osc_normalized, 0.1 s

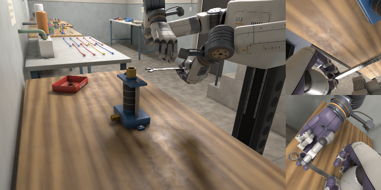R 547 -23 961, 0 0 -100, 22 98 0, 13, tips 17 27 106, 18 67 108, 6 44 74, -10 41 66, -21 39 60. L 491 -10 937, -22 -97 -7, 7 -9 99, 0, tips 11 -41 122, 23 -52 125, 5 -54 126, -10 -43 56, -22 -42 51. Base. Camera 1021 542 1136, -51 -77 -38, -84 55 3

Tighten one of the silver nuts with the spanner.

[0.000, 0.000, 0.000, 0.000, 0.000, 0.000, 0.71, 0.000, 0.000, 0.000, 0.000, 0.000, 0.000, 0.000, 0.000, 0.000, 0.000, 0.000, 0.000, 0.000, 0.000, 0.000, 0.000, 0.000, 0.000, 0.000, 0.000, 0.000, 0.99, 0.000, 0.000, 0.000, 0.000, 0.000, 0.000, 0.000, 0.000, 0.000, 0.000, 0.000, 0.000, 0.000, 0.000, 0.000, 0.000, 0.000, 0.000]
